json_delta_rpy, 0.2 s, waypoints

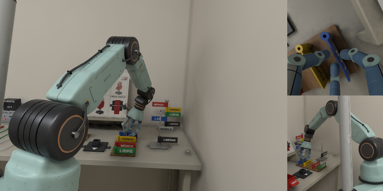R 513 218 41, -19 29 -94, 86 -41 -30, 22, tips 0 -19 146, 16 9 146, -16 9 146. Base. Camera -239 -379 407, 82 55 -16, 56 -83 4

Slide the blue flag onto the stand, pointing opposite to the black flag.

{"arm": {"position": {"x": 0.0, "y": 0.0, "z": -7.0}, "rotation": {"roll": 0.4, "pitch": 0.2, "yaw": 0.5}, "grip": 0.09, "thumb": {"thumb_x": 0.0, "thumb_y": 4.0, "thumb_z": 0.0}, "index": {"index_x": -4.0, "index_y": -2.0, "index_z": 0.0}, "middle": {"middle_x": 4.0, "middle_y": -2.0, "middle_z": 0.0}}, "base": {"forward": -0.4, "left": 0.3, "turn_left": 0.0}}
